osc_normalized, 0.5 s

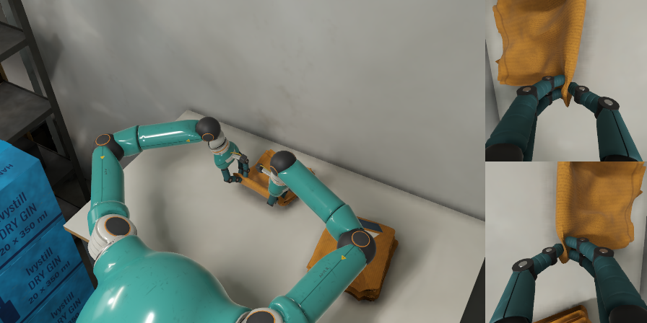R 575 61 68, 25 26 -93, 96 4 27, 2, tips 0 -11 146, 12 6 147, -12 9 146. L 577 206 68, 28 -23 -93, -96 -2 -28, 2, tips 0 10 145, 12 -8 147, -12 -10 146. Camera -362 -589 1327, 55 46 -70, 60 -80 -5

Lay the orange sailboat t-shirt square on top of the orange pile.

[0.025, -0.007, 0.239, -0.008, -0.028, -0.002, 1.00, 0.000, 0.000, 0.000, 0.000, 0.000, 0.000, 0.000, 0.000, 0.000, 0.026, -0.006, 0.237, -0.007, -0.020, 0.015, 1.00, 0.000, 0.000, 0.000, 0.000, 0.000, 0.000, 0.000, 0.000, 0.000]
